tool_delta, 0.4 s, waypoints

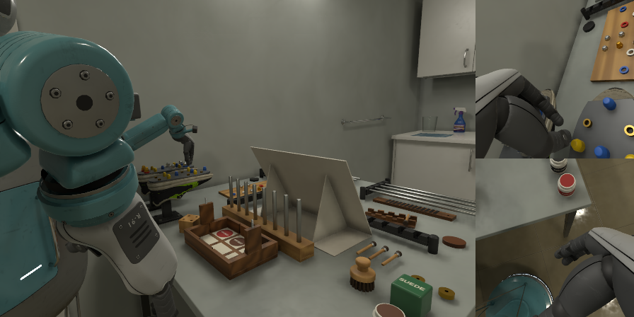R -143 181 271, -58 65 48, 71 70 -8, 96, tips 15 -12 123, 21 106 124, 4 106 125. L -214 214 1114, 0 100 0, -14 0 -99, 1, tips 16 -35 123, 16 -59 124, 6 -43 73. Base. Camera 416, -1 18 98, 100 4 0

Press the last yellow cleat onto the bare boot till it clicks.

R500500499t500500500i500500500 L500500504500500500508t499505501i499495501m500500501 B500500500
